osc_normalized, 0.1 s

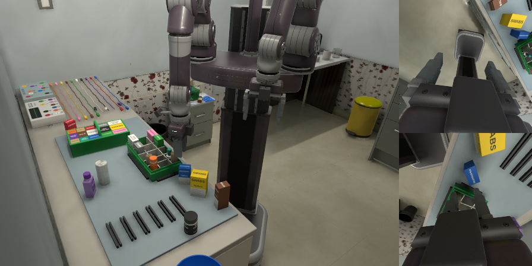R 369 -168 136, -1 -1 -100, 100 -2 -1, 36. L 336 101 299, 0 0 -100, 0 -100 0, 94. Base. Camera 1185 134 718, -83 -24 -50, -28 96 2

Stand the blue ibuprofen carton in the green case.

[0.037, 0.041, -0.011, -0.002, -0.004, 0.083, 0.23, 0.000, 0.000, 0.000, 0.000, 0.000, 0.000, -1.00, 0.000, 0.000, 0.000]
